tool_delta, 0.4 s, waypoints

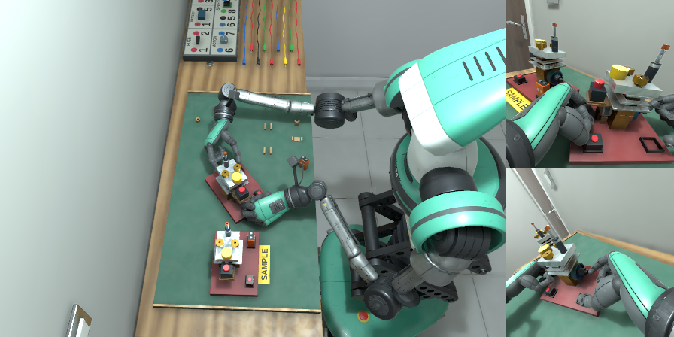R -76 1095 771, 46 54 -71, -84 0 -55, 31, tips 15 15 125, 15 78 125, 6 44 74, -10 40 66, -22 39 60. L -33 1121 650, -67 62 41, 64 20 74, 0, tips 21 -44 80, 17 -50 125, 6 -44 75, -10 -40 66, -22 -38 60. Base. Camera 1157, 0 82 57, 100 0 0

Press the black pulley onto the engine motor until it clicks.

R503500506502500499499t500500500i500499500m500500499r500500500l501500499 L498505507499499500500t500500500i500503499m501500500r500500500l500500500 B500500500
